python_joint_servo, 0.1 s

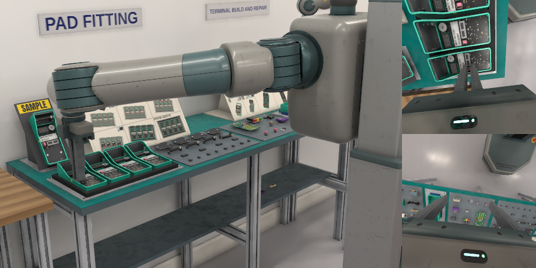R joints -21 119 18 126 -70 70 -138, 437 -414 215, 0 0 -100, 0 100 0, 128. L joints 84 62 -96 94 -94 79 -59, 598 456 33, 0 0 -100, -100 2 0, 9. Torso joints 622. Base. Camera -617 1140 572, 69 -66 -30, -70 -72 -1
right.servo_j([-0.362, 2.086, 0.315, 2.199, -1.220, 1.223, -2.401])
right.gripper.move(0.128)
left.servo_j([1.470, 1.084, -1.671, 1.636, -1.635, 1.384, -1.032])
left.gripper.move(0.009)
torso.move(0.622)
base.move(0.000, 0.000, 0.000)

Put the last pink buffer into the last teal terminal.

left.servo_j([1.467, 1.090, -1.669, 1.640, -1.634, 1.376, -1.034])
left.gripper.move(0.024)
base.move(0.000, 0.000, -0.001)
